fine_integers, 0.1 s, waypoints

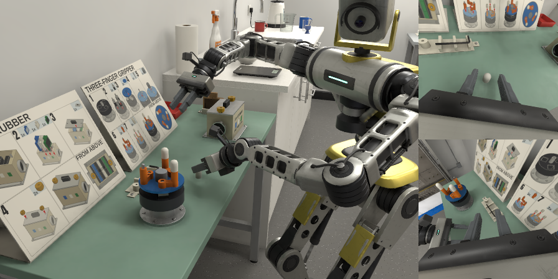R 472 -286 205, 75 33 -57, 40 -92 0, 30. L 441 -174 45, 28 -79 -55, -94 -34 0, 45. Base. Camera 908 828 603, -40 -83 -39, -90 43 1
47187,-28550,20505,-25769,-5282,-13401,3039,44140,-17361,4455,19348,-13586,10435,4503,0,0,0

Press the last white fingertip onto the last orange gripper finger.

47208,-28555,20510,-25770,-5279,-13396,3039,44383,-18153,2920,19396,-13526,10461,4503,0,-2,4
